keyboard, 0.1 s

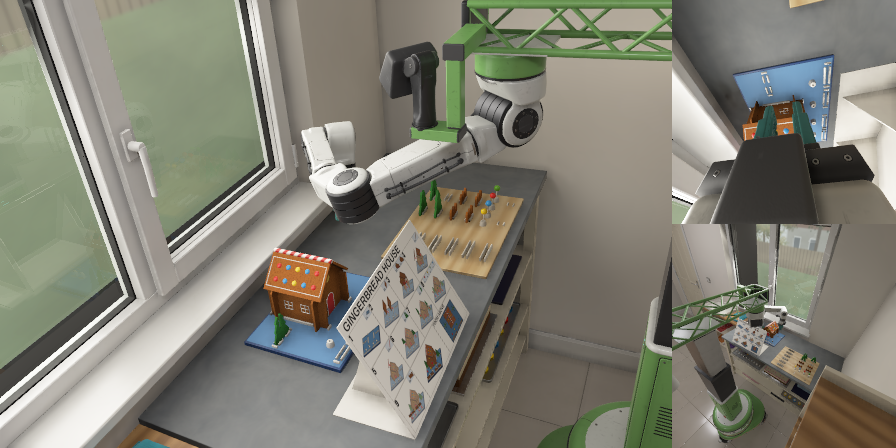R -65 839 1429, -5 100 -8, 89 1 -45, 26. Base. Camera 1052, -6 52 85, 99 11 0

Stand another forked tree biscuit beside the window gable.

> d15 w19
